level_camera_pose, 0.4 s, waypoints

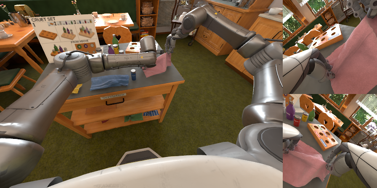R 192 338 635, 0 100 0, -29 0 96, 0, tips 19 49 131, 25 63 134, 3 49 134, -11 51 131. L 25 431 596, 0 100 0, 22 0 -97, 0, tips 17 -40 135, 24 -52 135, 8 -53 136, -11 -52 131. Base. Camera 1254, 0 79 62, 100 0 0
R548584409500600500471500596000t500500500i500500500m500500500r500500500 L506608399500600500522500403000t500500500i500500500m500500500r500500500 B500500500

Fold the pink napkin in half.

Rt501519491i498486495m502493496r500502500 L506603399t504467484i496517492m498510494
